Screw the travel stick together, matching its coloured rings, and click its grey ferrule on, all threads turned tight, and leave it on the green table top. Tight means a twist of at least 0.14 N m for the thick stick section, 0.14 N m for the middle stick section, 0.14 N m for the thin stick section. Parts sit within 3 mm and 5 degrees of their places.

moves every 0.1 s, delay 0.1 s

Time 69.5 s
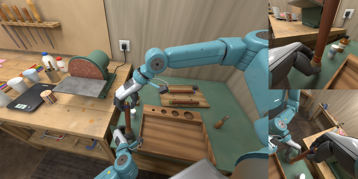C544 R493587316500600500403500475022t516528625i522565626m503564625e586528319 L491638315539567564585500448033t515480624i521432625m504431625e437608226 E478544

R500501500499462500500t499492500i500507500m500508500
R500501501499454500500t499493500
R500500501500450500500t500496500
R500500500501449500500m501501500e456504510
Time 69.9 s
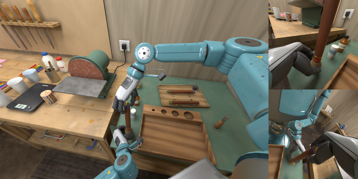C544 R493587316500600499433500426035t515521625i522571626m503572626e578534323 L491638315539567564585500448033t515480624i521432625m504431625e438608226 E478544

R501500500500450500500
R501500501500450500500
R500501501501450500500e456498501
R500501501501450500500
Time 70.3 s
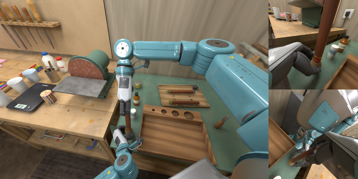C544 R493587316499600499501499400036t515521625i522572626m504572626e559536326 L491638315539567564585500448033t515480624i521432625m504431625e438608226 E478544

R500500501501449499500e462489496
R500500501501449499500e464474494
R500500501501450500500e467463491
R500500501500452500500e474468490
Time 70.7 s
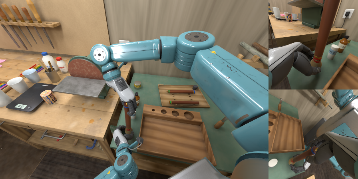C544 R493587316500600500568500427036t515521625i522572626m504572626e543530324 L491638315539567564585500448033t515480624i521432625m504431625e438608226 E478544

R501500501500460500500
R500501501500471500500e491492496
R500500501500485500500
R500500500500495500500
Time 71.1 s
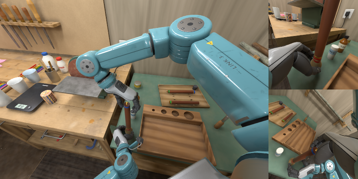C544 R493587317500600500596500472036t515521625i522572626m504572626e534521321 L491639315539567564585500448033t515480624i521432625m504431625e438608226 E478544

hold
hold
hold
R500500499501501501500t500507500i499494500m500494500
R500500499501502501500
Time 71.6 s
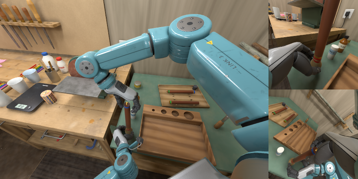C544 R493587317500600500596500472036t515521625i522572626m504572626e535521321 L491639315539567564585500448033t515480624i521432625m504431625e438608226 E478544

Rt500507500i500494500m500494500
R500500500500501500500t500506500i500494500m500494500
R500501500500501500500t499505500i500494500m500494500
R500501500500501500500t499500500i500498500m500494500
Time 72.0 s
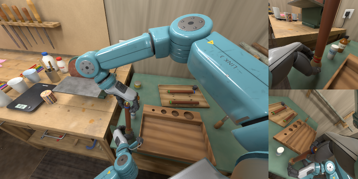C544 R493587316499600501595501470020t516529625i521564626m504564626e535521321 L491639315539567564585500448033t515480624i521432625m504431625e438608226 E478544

R500500500500501500500t500509497i500495498m500498498
R500501500500502500500t502518494i500490496m500497497
R500501500500505500500
R500500501499509500500m500495498
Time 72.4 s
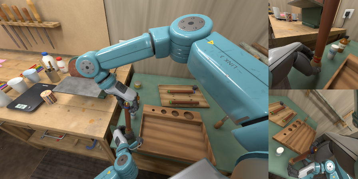C544 R493587316499600501595501469018t515530624i521563625m504563625e535521321 L491639315539567564585500448033t515480624i521432625m504431625e438608226 E478544

R500500500499519500500i499490497
R500500500500529500500m500494498e508503503
R500500500500540500500t502516495
R500500500500547500500i499489497e523501505
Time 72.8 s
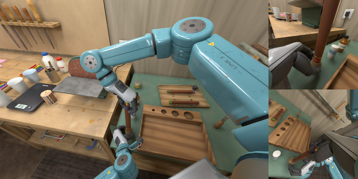C544 R493587316500600501583501445017t515531624i522563625m504564625e537523322 L491638315539567564585500448033t514480624i521432625m504431625e438608226 E478544

R500500500500550500500t502517495
R499500500500551500500t503518494i499488496e535499504
R499500500499551501500t503519494i499487496m501493498
R500500500500551501500t503520493e543498501
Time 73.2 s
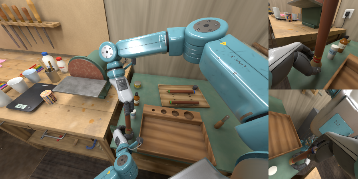C544 R493587316500600501526501403017t515531624i522563625m504563625e549523324 L491639315539567564585500448033t514480624i521432625m504431625e437608226 E478544

R500500500500551500500t503521493i498487495
R499500500500551500500m500493497e542491495
R499500500500550500500t504521493
R499500500500551501500e535482488
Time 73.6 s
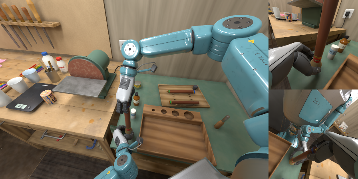C544 R493587316501600501453501412017t515531624i521562625m504563625e567521323 L491638315539567564585500448033t515480624i521432625m504431625e437608226 E478544

R499500501500551501500
R499500501499549501500e515466484
R498500501499541501500e503463485
R498500501500530501500e495469488
